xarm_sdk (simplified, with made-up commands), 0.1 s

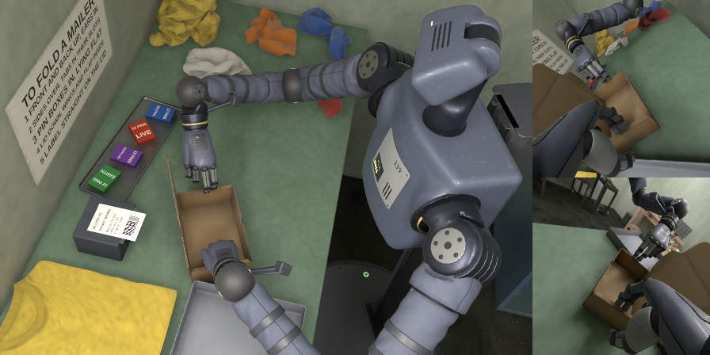R 462 -210 79, 0 7 -100, -7 99 7, 36, tips 15 21 125, 24 72 125, 7 72 125, -10 40 66, -22 39 60. L 445 46 78, 1 -8 -100, -8 99 -8, 35, tips 15 -22 124, 23 -72 126, 6 -72 125, -10 -41 63, -22 -40 58. Base. Camera 547 645 1246, -16 -58 -80, -98 17 7
right.set_servo_cartesian([461.6, -210.1, 79.0, 175.8, 0.4, -176.0])
right.set_gripper_position(318)
right.move_thumb(14.9, 20.9, 124.7)
right.move_index(24.3, 71.7, 124.8)
right.move_middle(6.7, 72.0, 125.0)
right.move_ring(-9.8, 40.4, 66.5)
right.move_little(-21.7, 38.6, 59.8)
left.set_servo_cartesian([444.8, 46.3, 78.1, -175.6, 0.4, -175.5])
left.set_gripper_position(313)
left.move_thumb(15.2, -21.6, 124.1)
left.move_index(23.3, -72.4, 125.6)
left.move_middle(6.0, -71.6, 124.5)
left.move_ring(-10.2, -41.1, 63.2)
left.move_little(-22.0, -39.5, 58.0)
base.move(0.0, 0.0, 0.0)

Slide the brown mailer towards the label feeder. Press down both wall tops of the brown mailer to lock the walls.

right.set_servo_cartesian([461.4, -212.2, 62.6, 176.0, 0.2, -175.8])
right.set_gripper_position(317)
right.move_thumb(14.8, 21.0, 124.7)
right.move_index(23.8, 71.6, 125.1)
right.move_middle(6.7, 72.1, 125.2)
right.move_ring(-9.8, 40.5, 66.6)
right.move_little(-21.5, 38.6, 59.8)
left.set_servo_cartesian([444.6, 48.8, 61.8, -175.8, 0.1, -175.5])
left.set_gripper_position(314)
left.move_thumb(15.5, -21.8, 123.8)
left.move_index(23.3, -72.3, 125.7)
left.move_middle(6.0, -72.2, 125.1)
left.move_ring(-10.3, -41.2, 64.5)
left.move_little(-21.7, -39.6, 58.2)
